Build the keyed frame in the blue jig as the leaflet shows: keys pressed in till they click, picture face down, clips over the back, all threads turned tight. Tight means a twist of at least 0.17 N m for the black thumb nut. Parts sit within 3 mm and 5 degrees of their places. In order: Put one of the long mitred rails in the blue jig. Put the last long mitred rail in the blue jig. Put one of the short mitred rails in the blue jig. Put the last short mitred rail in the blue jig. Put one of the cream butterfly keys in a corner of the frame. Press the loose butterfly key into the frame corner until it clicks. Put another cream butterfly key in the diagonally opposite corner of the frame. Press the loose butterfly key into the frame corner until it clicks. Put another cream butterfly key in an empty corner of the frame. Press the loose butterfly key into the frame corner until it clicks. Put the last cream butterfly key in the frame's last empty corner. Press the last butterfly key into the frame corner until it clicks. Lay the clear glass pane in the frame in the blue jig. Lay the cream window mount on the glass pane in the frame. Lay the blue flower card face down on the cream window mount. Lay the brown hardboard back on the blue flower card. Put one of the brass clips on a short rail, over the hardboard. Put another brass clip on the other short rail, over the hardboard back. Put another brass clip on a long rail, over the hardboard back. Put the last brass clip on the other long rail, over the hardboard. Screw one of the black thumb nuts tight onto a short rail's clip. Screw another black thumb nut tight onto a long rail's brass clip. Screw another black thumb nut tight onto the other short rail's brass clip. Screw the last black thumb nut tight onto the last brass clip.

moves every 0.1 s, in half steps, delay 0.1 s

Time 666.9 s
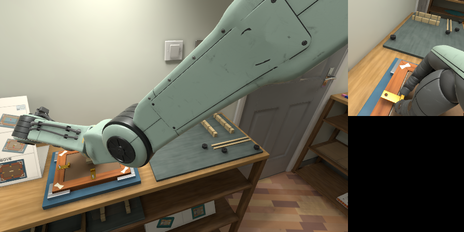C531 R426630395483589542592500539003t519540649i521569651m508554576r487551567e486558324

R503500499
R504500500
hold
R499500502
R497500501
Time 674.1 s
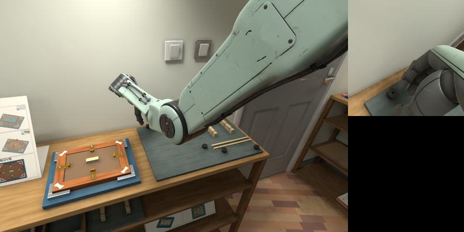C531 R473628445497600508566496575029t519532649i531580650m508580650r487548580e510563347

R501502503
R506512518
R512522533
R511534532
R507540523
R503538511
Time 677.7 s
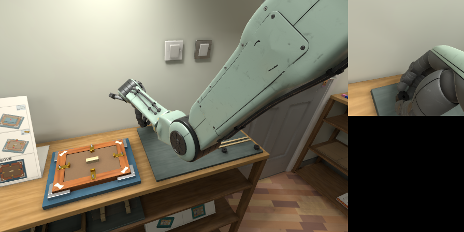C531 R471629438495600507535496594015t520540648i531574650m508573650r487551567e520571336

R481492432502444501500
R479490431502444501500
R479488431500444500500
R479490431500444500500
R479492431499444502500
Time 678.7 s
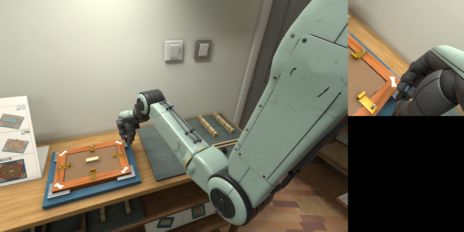C531 R460625401491600501438493578015t520540648i531574650m508573650r487551567e538581311

R489514468497486501500
hold
hold
hold
R498502499
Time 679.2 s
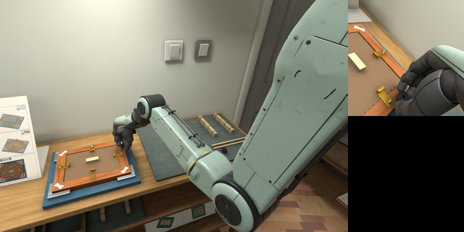C531 R459626396490600500433494574015t520540648i531574650m508573650r487551567e539581309

R494502491
R491502485
R491504488
R494506491
R498508496
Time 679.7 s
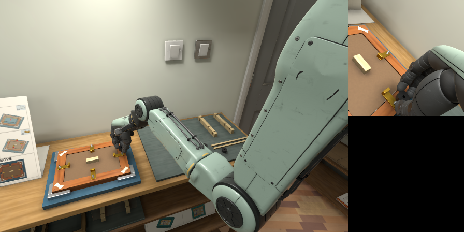C531 R457627394490600500433494574015t520540648i531574650m508573650r487551567e540581308

R500508500
hold
R500502500
hold
hold
R500506500
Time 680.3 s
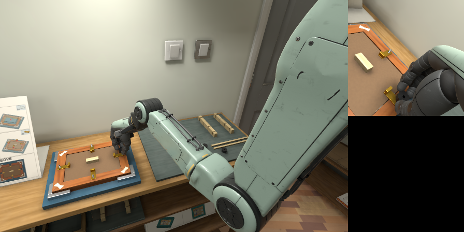C531 R457629394490600500433494574015t520540648i531574650m508573650r487551567e540581308

R500512500500504500500
R500510500500522500500
R499504497500540500500
R498502499500544500500
R498502499502528501500
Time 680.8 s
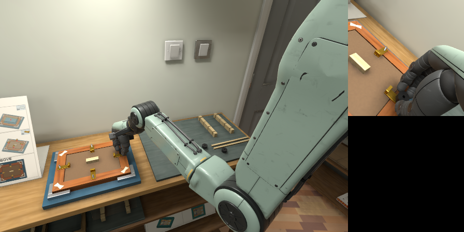C531 R457630393490600501445494584015t519540648i531574650m508573650r487551567e540581307

hold
hold
R499500502t502515496
R498500503499500495500t501507498i499496499m500496499
R494498506496500491500t500501500i500501500m500501500
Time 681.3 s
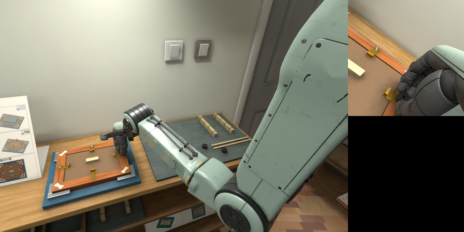C531 R457630393490599503456493590015t519539648i531574650m508573650r487551567e540581306

R492498509496500488500t499500500
R489498510497500486500t500501500
R476498509t500502499i500502500m500502500
R462498509t501502499i500502500m500502500
R463498522t502502498i500505500m500506500r500499501
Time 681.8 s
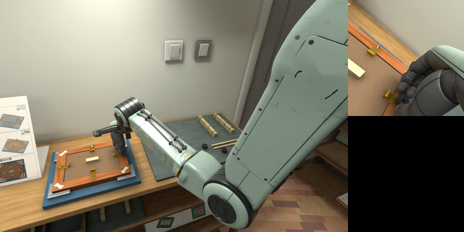C531 R454630395500600500456500590024t517532650i531575650m508574650r487551567e534580311

R474498538r500498506
R497500543r500499507
R520500540r500500508
R538500523r500499506
R545498504t496500500r500499505
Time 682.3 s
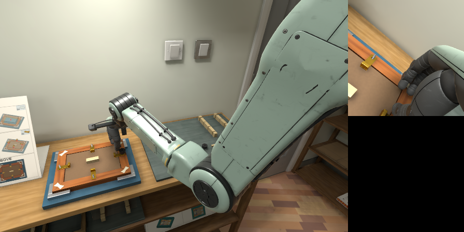C531 R450630403500600500456500590026t523534648i531580650m508580650r487550575e529579317

R538500481t497497501
R522502464t497495501
R499502460t499495501
R481502462t501494502
R465502476t504494502
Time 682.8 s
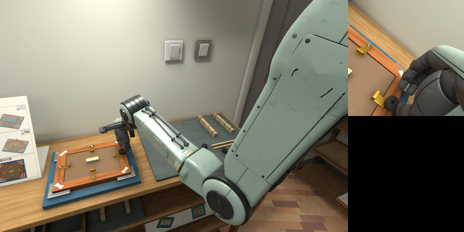C531 R458630398499600500456499590025t515536647i531580650m508580650r487549579e535580311

R456502495t506497501
R461500518t507500501
R473498537500500500500t505503500
R496500542t502505500
R519500538t500507499
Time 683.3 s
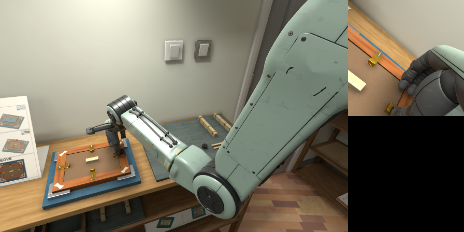C531 R449630398500600500456500590035t522525650i531580650m508580650r487549579e530579315

R538498523t497507499
R545500507t493504499
R541502483t492499500
R526502465t493495500
R503502457t496492501
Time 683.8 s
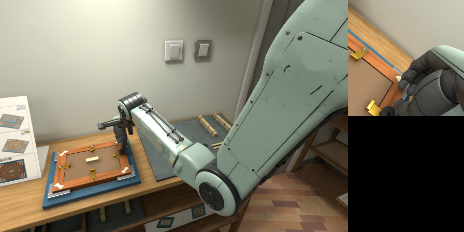C531 R457630403500600500456500590021t521540647i531580650m508580650r487549579e533580314

R481502458t499490501
R465502474t502491502
R455504493t506494502
R461502518t508499501
R475500536t506504500
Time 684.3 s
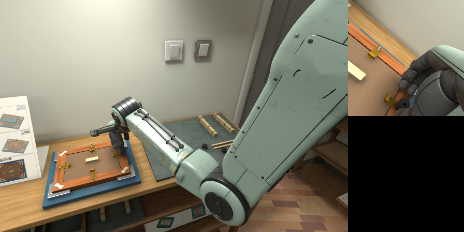C531 R451630395500600500456500590035t517526649i531580650m508580650r487549579e531580314

R498500541t503506499
R519498538t500508499
R538498523t497508499
R546500505t493504499
R541502483t492499500
